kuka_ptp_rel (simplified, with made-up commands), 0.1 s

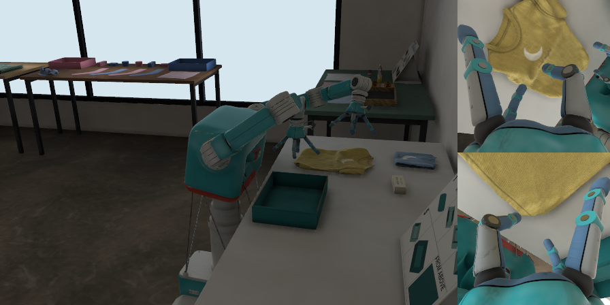R joints 135 31 -87 106 -56 75 5, 325 31 68, 0 -1 -100, 3 -100 1, 56, tips 0 -35 123, 93 0 111, 0 34 123, -97 0 108. L joints 98 59 -55 77 -63 99 -47, 538 204 126, -9 -41 -91, -5 -91 41, 41, tips 0 27 123, 93 0 111, 0 -27 123, -96 0 108. Torso joints 218. Base. Camera 699 -1791 781, -33 88 -35, 94 34 -4

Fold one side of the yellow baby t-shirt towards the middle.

R: PTP_REL {A1 -0.17, A2 -0.05, A3 -0.11, A4 -0.10, A5 -0.08, A6 -0.07, A7 -0.13}
L: PTP_REL {A1 2.36, A2 -2.08, A3 -2.01, A4 -0.99, A5 -2.10, A6 0.61, A7 1.43}
L: GRIP(40.4)
